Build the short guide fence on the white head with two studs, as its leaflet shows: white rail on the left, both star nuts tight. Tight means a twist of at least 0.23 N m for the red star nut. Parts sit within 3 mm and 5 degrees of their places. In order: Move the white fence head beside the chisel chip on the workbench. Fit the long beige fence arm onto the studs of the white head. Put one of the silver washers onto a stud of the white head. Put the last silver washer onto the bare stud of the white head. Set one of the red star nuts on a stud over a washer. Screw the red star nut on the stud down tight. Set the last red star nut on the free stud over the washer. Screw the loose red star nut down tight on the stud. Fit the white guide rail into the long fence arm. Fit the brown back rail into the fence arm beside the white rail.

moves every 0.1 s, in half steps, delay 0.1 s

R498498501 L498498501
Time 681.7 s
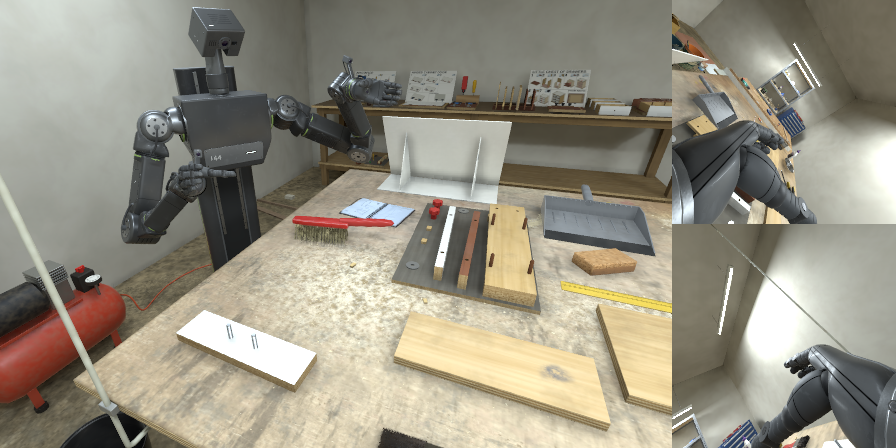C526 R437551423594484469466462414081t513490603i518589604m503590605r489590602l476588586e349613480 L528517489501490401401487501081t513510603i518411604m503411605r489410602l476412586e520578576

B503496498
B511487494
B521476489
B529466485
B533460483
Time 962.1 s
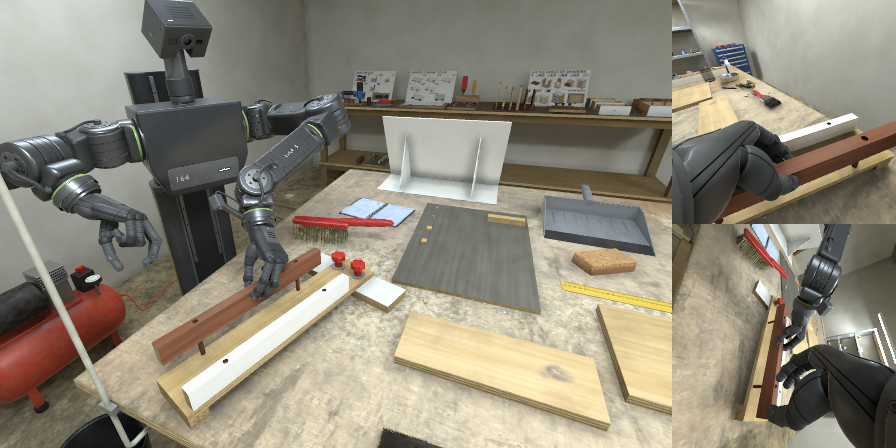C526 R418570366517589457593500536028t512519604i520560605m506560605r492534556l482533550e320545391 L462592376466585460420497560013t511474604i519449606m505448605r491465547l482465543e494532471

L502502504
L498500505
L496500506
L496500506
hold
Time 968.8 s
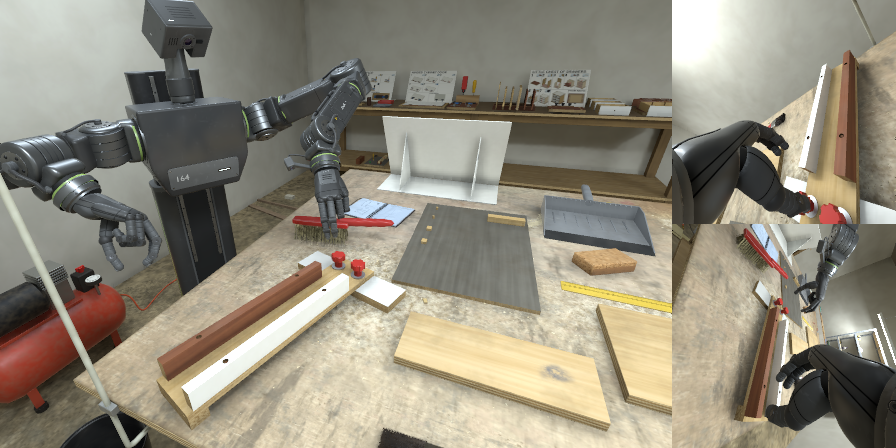C526 R418570366517589457593500536028t512519604i520560605m506560605r492534556l482533550e320545391 L497577411514598487492514599059t513497605i520425606m506425605r492466555l482467551e510515509

L551484558507534470500e513520563
L550484556507534470500e510518562
L548484557507534470500
L546486553508532471500
L537490544508526476500
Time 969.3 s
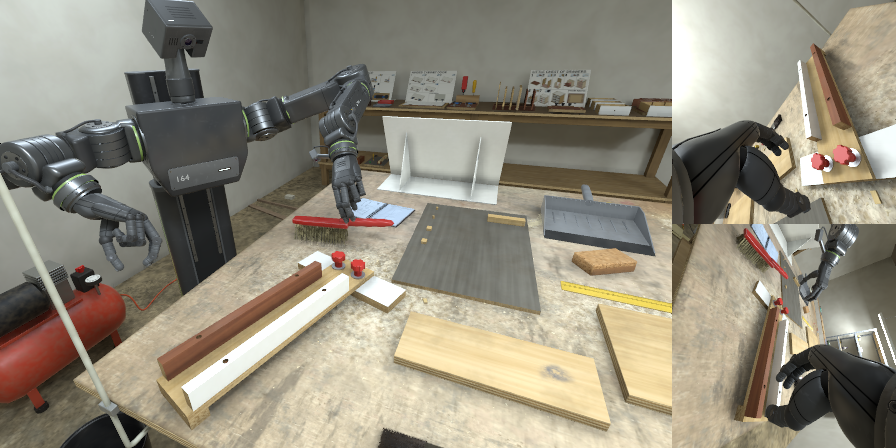C526 R418570366517589457593500536028t512519604i520560605m506560605r492534556l482533550e320545391 L509574423533593486520507598059t513497605i520425606m506425605r492466555l482467551e513518523

L527492532506520481500
L516494519
hold
L502498504
hold
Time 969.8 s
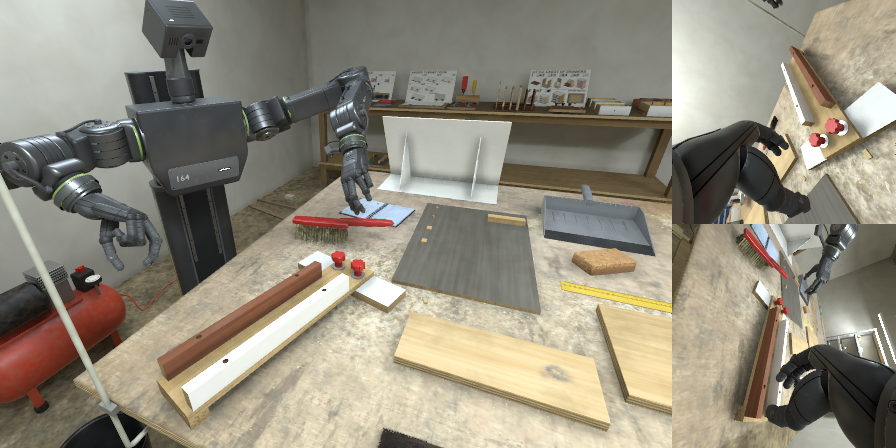C526 R418570366517589457593500536028t512519604i520560605m506560605r492534556l482533550e320545391 L515572429542589485534500594059t513497605i520425606m506425605r492466555l482467551e513520530

hold
hold
hold
L498500501
hold
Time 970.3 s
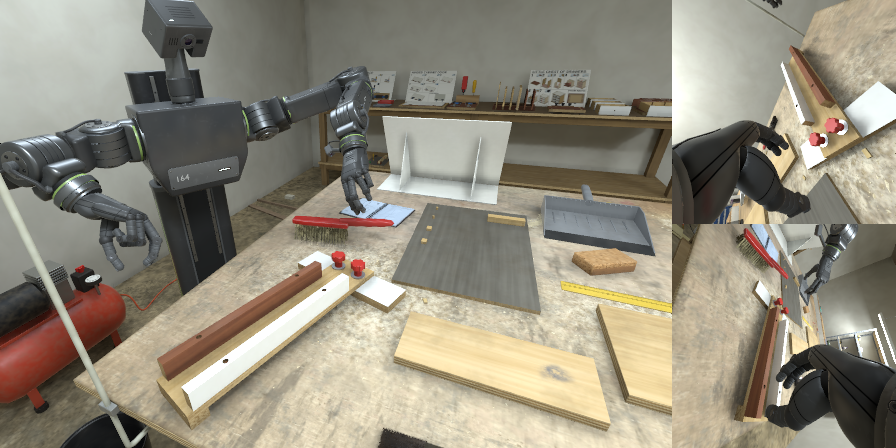C526 R418570366517589457593500536028t512519604i520560605m506560605r492534556l482533550e320545391 L515572429543589485534500594059t513497605i520425606m506425605r492466555l482467551e513520530

hold
L498498501
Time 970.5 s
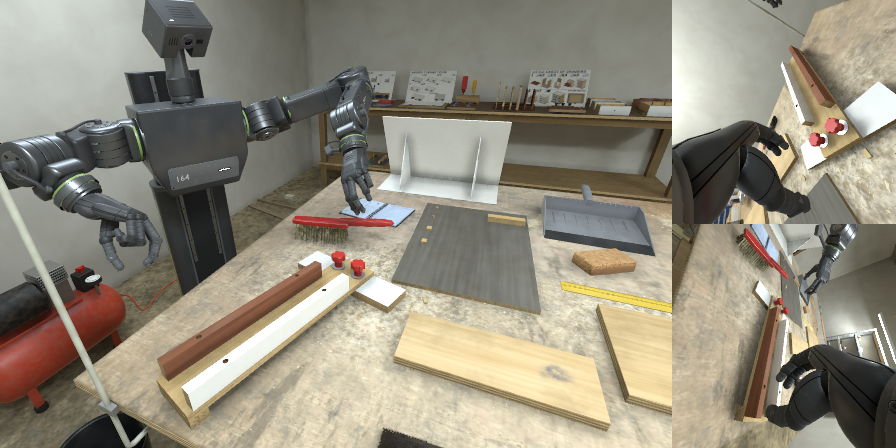C526 R418570366517589457593500536028t512519604i520560605m506560605r492534556l482533550e320545391 L515573429543589485534500594059t513497605i520425606m506425605r492466555l482467551e513520530

hold
hold
hold
hold
hold
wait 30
done
